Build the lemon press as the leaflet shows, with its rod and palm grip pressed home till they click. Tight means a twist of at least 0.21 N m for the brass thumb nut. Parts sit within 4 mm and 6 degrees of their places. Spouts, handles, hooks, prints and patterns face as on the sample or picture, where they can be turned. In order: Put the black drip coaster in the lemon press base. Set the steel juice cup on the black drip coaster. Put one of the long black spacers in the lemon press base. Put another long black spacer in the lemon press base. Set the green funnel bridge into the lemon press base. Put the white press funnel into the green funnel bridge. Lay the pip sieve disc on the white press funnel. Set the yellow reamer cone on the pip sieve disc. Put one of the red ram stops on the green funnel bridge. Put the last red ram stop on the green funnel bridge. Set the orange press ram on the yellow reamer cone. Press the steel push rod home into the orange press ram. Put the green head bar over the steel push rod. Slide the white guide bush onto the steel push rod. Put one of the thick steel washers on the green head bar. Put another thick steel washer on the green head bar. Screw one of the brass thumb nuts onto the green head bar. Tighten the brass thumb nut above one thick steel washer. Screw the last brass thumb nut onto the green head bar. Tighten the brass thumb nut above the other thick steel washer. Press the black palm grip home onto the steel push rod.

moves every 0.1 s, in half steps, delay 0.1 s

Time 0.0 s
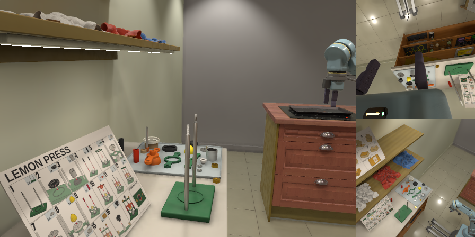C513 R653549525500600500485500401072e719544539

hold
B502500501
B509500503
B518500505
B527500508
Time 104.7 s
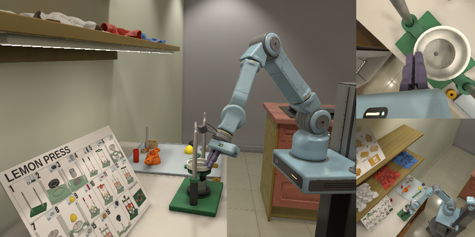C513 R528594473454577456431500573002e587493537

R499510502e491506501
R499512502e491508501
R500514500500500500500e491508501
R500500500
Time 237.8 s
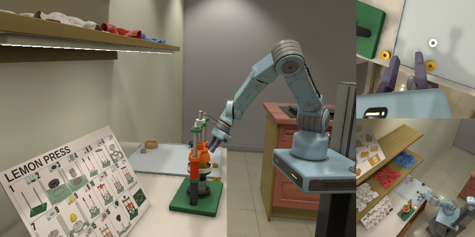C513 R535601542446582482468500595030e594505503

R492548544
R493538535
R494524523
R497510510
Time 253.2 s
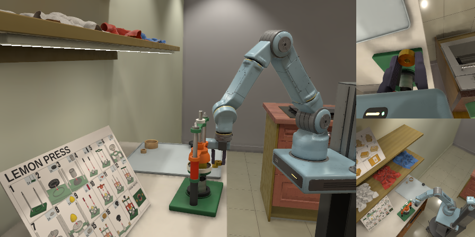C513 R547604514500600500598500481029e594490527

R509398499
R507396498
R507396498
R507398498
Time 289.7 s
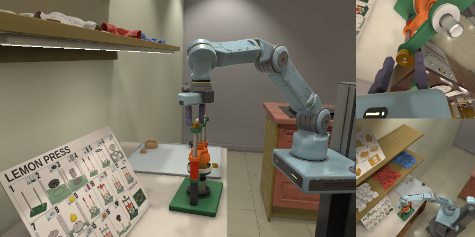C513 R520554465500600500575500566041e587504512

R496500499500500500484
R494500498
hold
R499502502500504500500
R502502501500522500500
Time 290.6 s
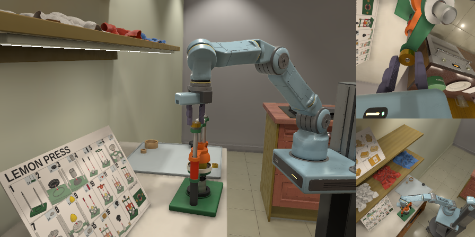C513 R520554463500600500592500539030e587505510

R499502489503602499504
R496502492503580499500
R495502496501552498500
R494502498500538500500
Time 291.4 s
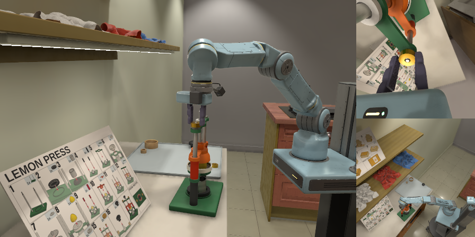C513 R520554460500600500583500444029e588509505

R487502496500590500500
R484502497500602500500
R481502500501606498500
R480502504501608498500
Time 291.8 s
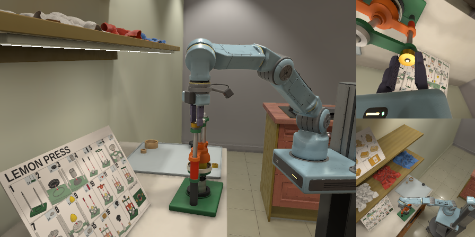C513 R519554458500600500536500407029e587513502

R481502506502606501500
R482502511502606501500
R483502513502606501500
R484502518503606499500
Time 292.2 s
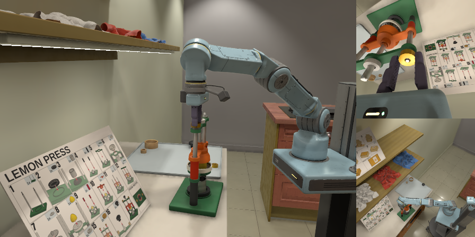C513 R516554458500600499457499410029e584518500

R486502518503606499500e494516494
R489502522503606499500
R493502523503608499500
R496502524503606497500
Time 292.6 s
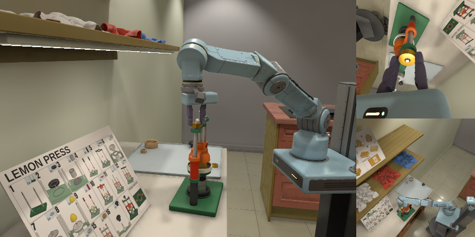C513 R514554460500600499405499469029e584520499

R499502523503606497500
R503504522503606497500
R506502521503606499500
R508502520503604499500
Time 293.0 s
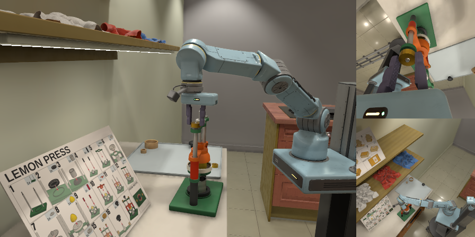C513 R514554462500600499408500539029e586519497

R511504518503606497500e523502476
R512504514503606497500e521508473
R513502511503604499500e521508473
R510502508503586499500
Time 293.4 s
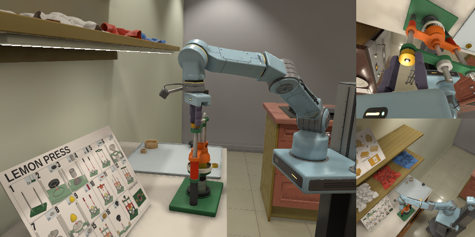C513 R516554465500600499474501597029e591519492

R498500499500496500500
hold
R497500501
R497496501
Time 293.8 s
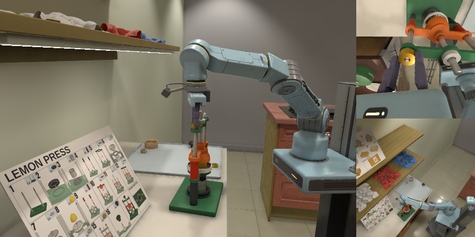C513 R517554465500600499492501600029e592519491

hold
R497496501500498500490
R497494501500502500500
R499492502499504502500
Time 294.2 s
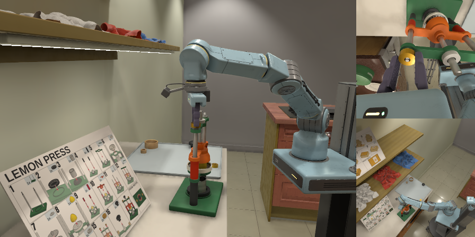C513 R517554465501600500492500600029e592520491

R499492502499508502500
R499492502500512500500
R499492502500512500500
R499492502497510501500
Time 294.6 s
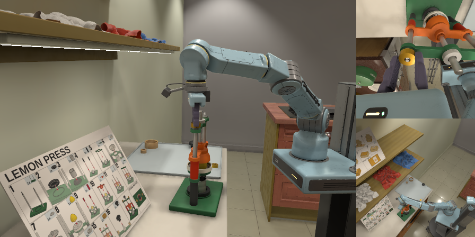C513 R517554465501600500497500600029e592520491

hold
hold
R500492500500508500500
R500492500500512500500
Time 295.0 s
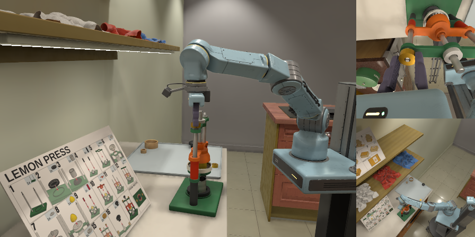C513 R517554465500600499501501600029e593520491

R502492501499514502500
R502492501499516502500
R502492501500516500500
R502492501498514499500
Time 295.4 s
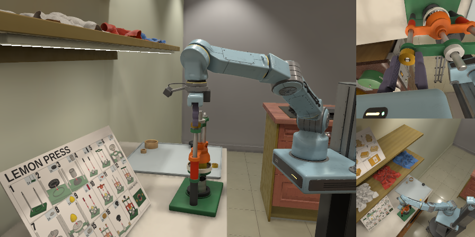C513 R517554465500600500510500599029e593520490

R500492500497510501500
hold
hold
R500500500500500500500
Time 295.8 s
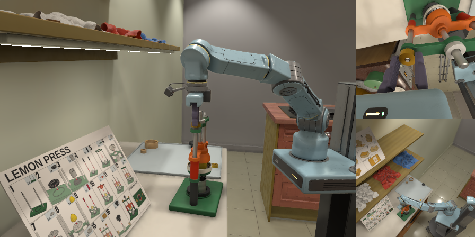C513 R517554465500600499516501599029e594520490

hold
R500496500
hold
R500496500500500500510
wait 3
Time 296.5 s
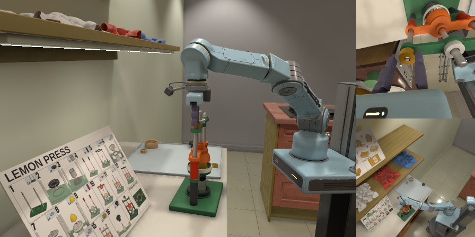C513 R517553465500600500516500599039e593520490

hold
R499488502500502500500
R503474505
R520466511498490499500
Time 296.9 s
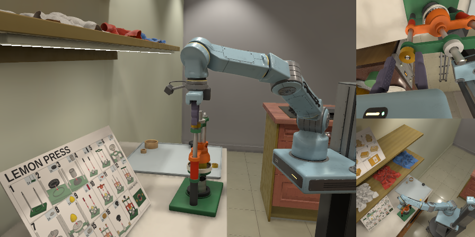C513 R517551465500600500517500599039e593520490

R542468514500476500500
R565474519499462502500
R579484528499450502500
R579494543502442501500
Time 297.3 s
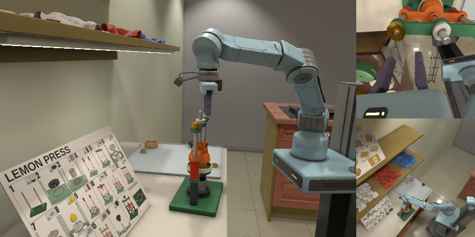C513 R526546468500600499500501600039e604510490

R571504559502436501500
R559512576502432501500
R547518587502432501500
R537526592500432500500
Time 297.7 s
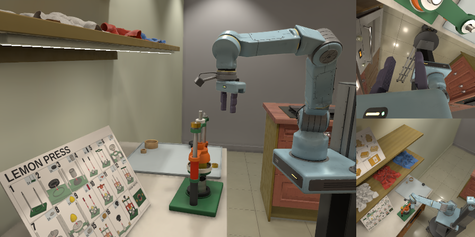C513 R543547483499600499448500586039e622494495

R532528595500432500500
R526532595500432500500
R521538589502434501500
R516546581502434501500
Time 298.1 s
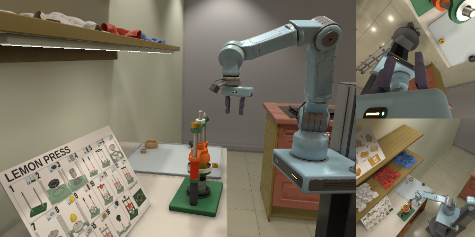C513 R549554504499600499412500548039e628482510

R509556575500432500500
R499566567500434500500
R493576561502432501500
R489582553502432501500
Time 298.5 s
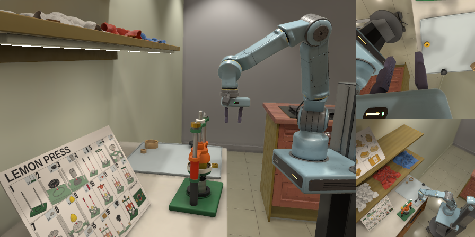C513 R551567520499600499400499498039e625478520

R484586548500432500500
R481590546500432500500
R481592546500432500500
R482592547500434500500
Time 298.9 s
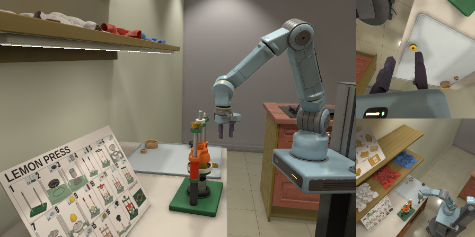C513 R547587531500600500414500448039e611482523

R483592545499434502500
R482586542499436502500
R484578541502440501500
R487562532502454501500
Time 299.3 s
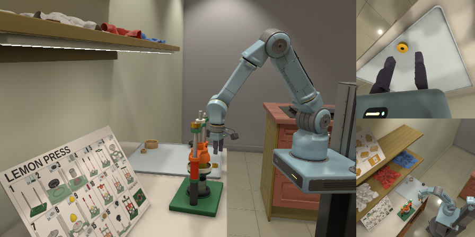C513 R543607541500600499449499414039e594489530

R491544520500468500500
R494524513499482502500
R498508506499492502500
hold
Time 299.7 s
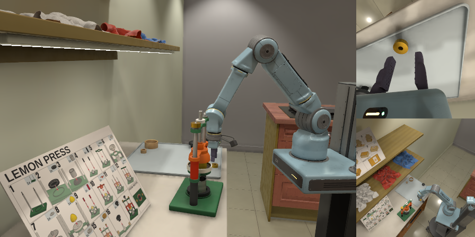C513 R541615545500600499469499405039e585495536

hold
hold
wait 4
R502508507501502498505
R506520513
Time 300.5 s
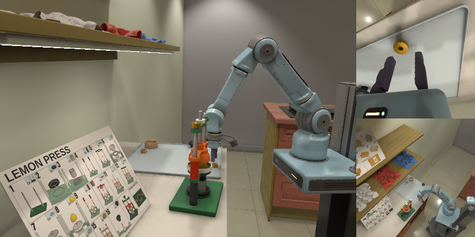C513 R542615545500600499470499405039e585495537

R506530513
R506534513502500501500
R503530509
R503522505
